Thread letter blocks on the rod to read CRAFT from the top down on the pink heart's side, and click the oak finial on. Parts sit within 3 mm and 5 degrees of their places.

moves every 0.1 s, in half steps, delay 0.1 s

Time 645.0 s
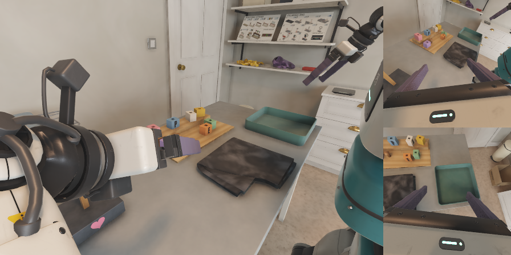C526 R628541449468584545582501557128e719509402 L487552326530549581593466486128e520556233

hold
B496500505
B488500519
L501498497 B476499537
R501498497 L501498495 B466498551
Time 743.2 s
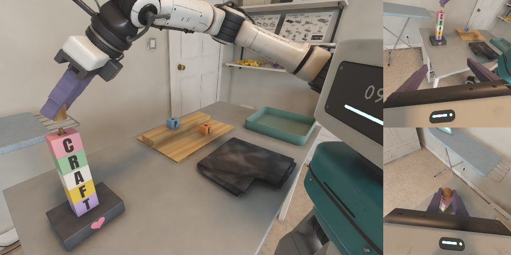C526 R430535339430571500500500600032e523492398 L495552235472549582581466548128e579556183

R499518498
R500514500
R500514500
R498514501
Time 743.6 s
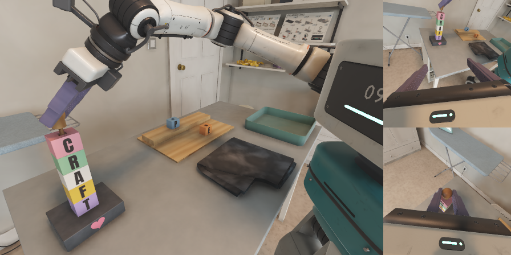C526 R429539337429571500500500600032e522494397 L495552235472549582581466548128e579556183

R498512501
R500514500
R502520499
R499516498
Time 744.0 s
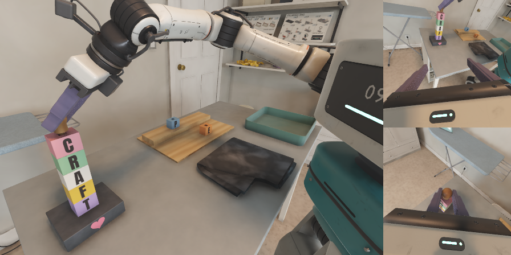C526 R429542338429571500500500600032e522495397 L495552235472549582581466548128e579556183

R502512499
R500518500
R500524500
R500530500
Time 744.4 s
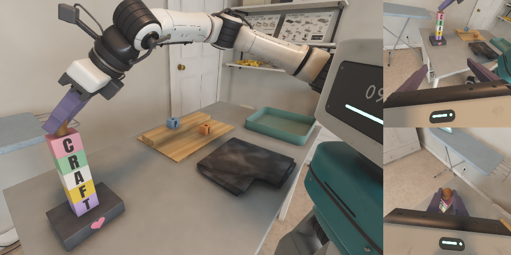C526 R429543338428570500500500600032e522496398 L496551235472549582581466548128e579556183

hold
hold
R500522500
R500512500
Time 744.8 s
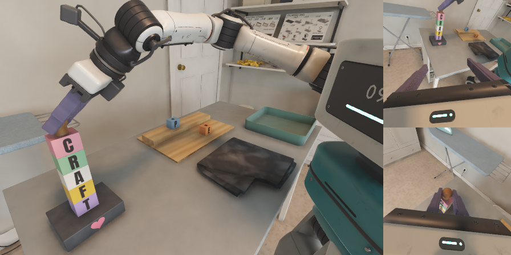C526 R429543338427569500500500600032e522496398 L496551235472549582581466548128e579556184

R500504500
R500498500
R499496498
R499492498
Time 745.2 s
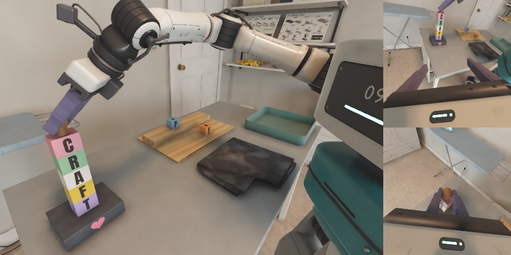C526 R429543338429571500500500600032e522496398 L495552235472549582581466548128e579556183

hold
hold
R499496498501498502540
R500500500501498502540
R500500500501500502540
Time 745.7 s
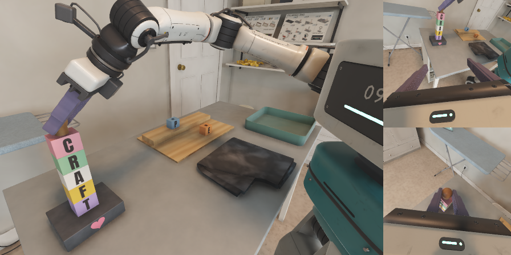C526 R429543338430571500500500600032e522496398 L495551235472549582581466548128e579556183

R502500499500500500540
R513494499500500500540e505488504
R529488501500500500540e512480512
R548480502500500500540
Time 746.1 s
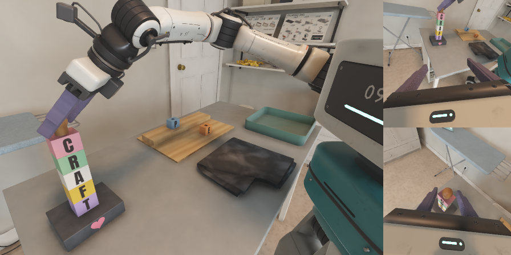C526 R430543337430571500500500600071e522495398 L495552235472549582581466548128e579556183

R562474503502500499540
R570468500502500499522
R573466501
R575466502
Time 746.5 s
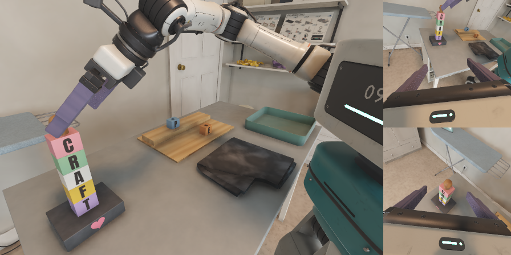C526 R443537337429571500499500600128e527490403 L495552235472549582581466548128e579556183

R575466502
R570468500
R566470500
R551478500e520478509
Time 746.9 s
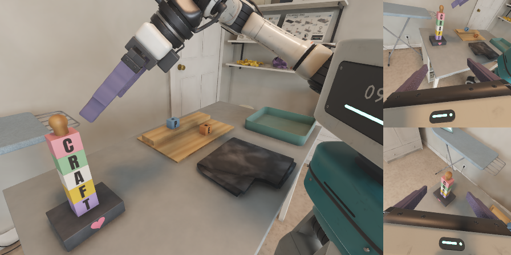C526 R459529338429571500499500600128e532485408 L495551235472549582581466548128e579556183

R533486501
R514494501
R504498500
hold
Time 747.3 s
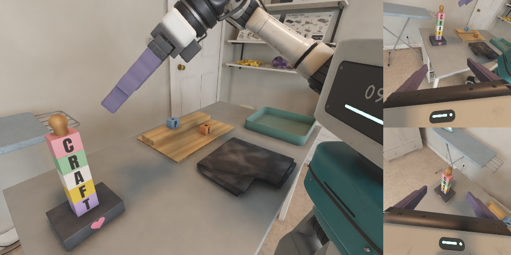C526 R467526338430571500500500600128e535482410 L495551235472549582581466548128e579556183

hold
hold
hold
hold
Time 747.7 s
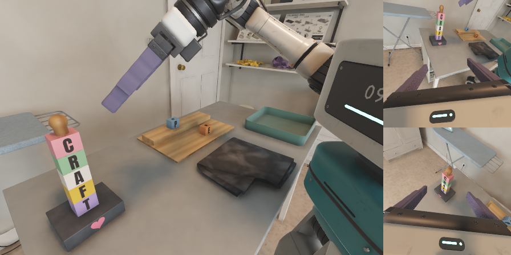C526 R467526338430571500500500600128e535482410 L495552235472549582581466548128e579556183

hold
hold
hold
hold
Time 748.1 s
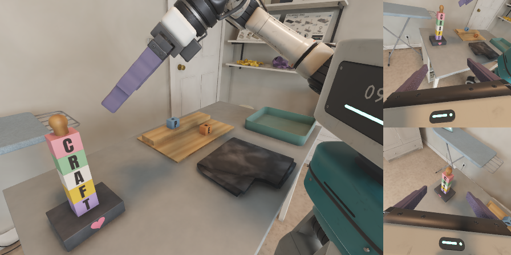C526 R467526338430571500500500600128e535482410 L495552235472549582581466548128e579556183

done
